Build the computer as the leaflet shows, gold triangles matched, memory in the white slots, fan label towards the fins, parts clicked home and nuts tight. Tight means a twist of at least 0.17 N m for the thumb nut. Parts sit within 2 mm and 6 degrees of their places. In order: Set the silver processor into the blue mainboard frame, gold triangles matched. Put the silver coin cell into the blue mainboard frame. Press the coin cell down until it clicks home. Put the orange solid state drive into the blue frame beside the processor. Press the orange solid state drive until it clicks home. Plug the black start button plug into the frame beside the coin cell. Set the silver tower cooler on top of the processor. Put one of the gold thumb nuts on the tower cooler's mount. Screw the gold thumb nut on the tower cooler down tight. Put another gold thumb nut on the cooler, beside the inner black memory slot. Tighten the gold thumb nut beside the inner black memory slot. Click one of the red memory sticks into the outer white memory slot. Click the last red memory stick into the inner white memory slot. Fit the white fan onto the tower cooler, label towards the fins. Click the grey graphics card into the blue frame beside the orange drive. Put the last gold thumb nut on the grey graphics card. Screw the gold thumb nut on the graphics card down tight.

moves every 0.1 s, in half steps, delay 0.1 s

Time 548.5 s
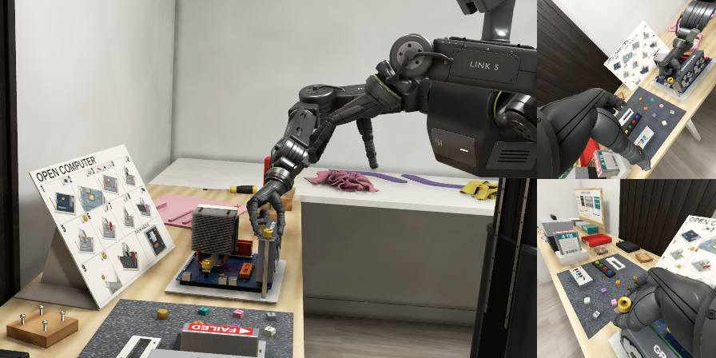C512 R502592553524582448409500458019t514517604i512562605m506536561r492534552l482533547e531532655 L531543502500600500595500470081t513510603i518411604m503410605r489410602l476412586e623506470

Rr500500502l501500501
Rl501500501
hold
Rr500500501
R502492504
R499482506
R503460508
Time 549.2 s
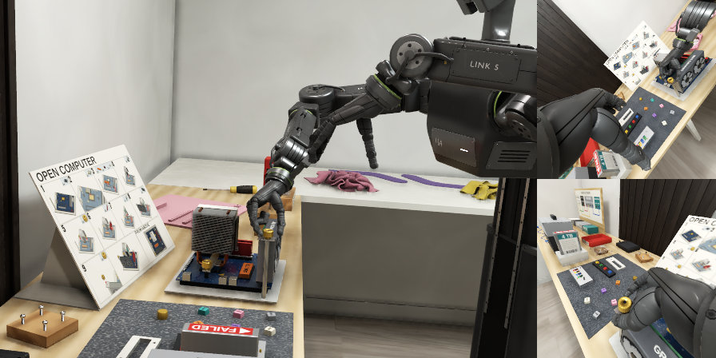C512 R502592553524582448409500458019t513517604i513562605m506536562r492534555l482533550e531532655 L531543502500600500595500470081t513510603i518411604m503410605r489410602l476412586e623506470

R511438509
R534410516
R558388523e501436542
R571386526e503436547
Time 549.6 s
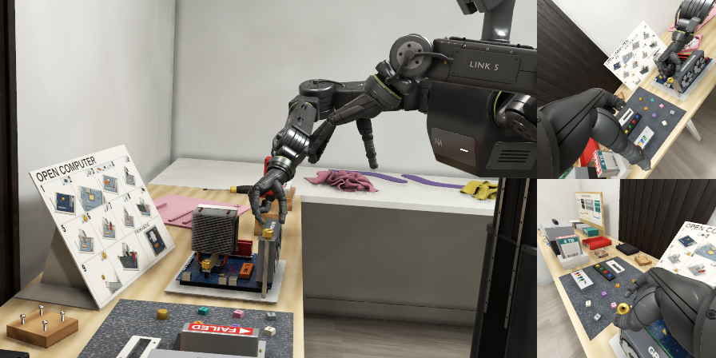C512 R503584554524582448409500458019t513517604i513562605m506536562r492534555l482533550e531528658 L530543502500600500595500470081t513510603i518411604m503410605r489410602l476412586e623506470

R573394529e507440543
R566420526e508456537
R554450520e505472523
R537474514
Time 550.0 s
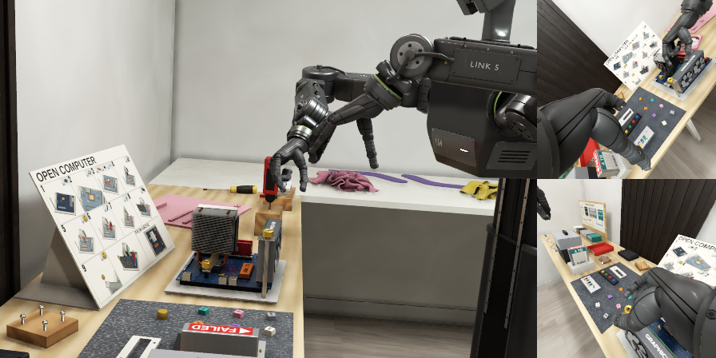C512 R514567558524582448409500458019t513517604i513562605m506536562r492534555l482533550e531519665 L531543502500600500595500470081t513510603i518411604m503410605r489410602l476412586e623506470

R521488508
hold
hold
hold
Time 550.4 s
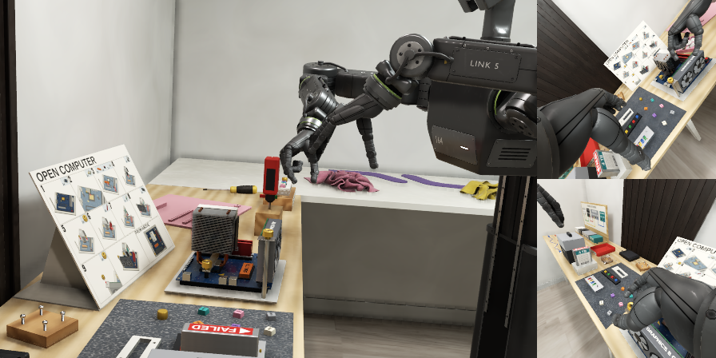C512 R518564559524582448409500458019t513517604i513562605m506536562r492534555l482533550e532517667 L531543502500600500595500470081t513510603i518411604m503410605r489410602l476412586e623505470

hold
hold
hold
hold
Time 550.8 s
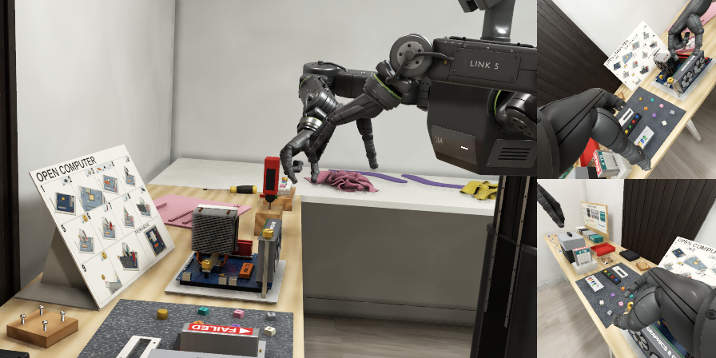C512 R518564559524582448409500458019t513517604i513562605m506536562r492534555l482533550e532517667 L531543502500600500595500470081t513510603i518411604m503410605r489410602l476412586e623505470

hold
hold
hold
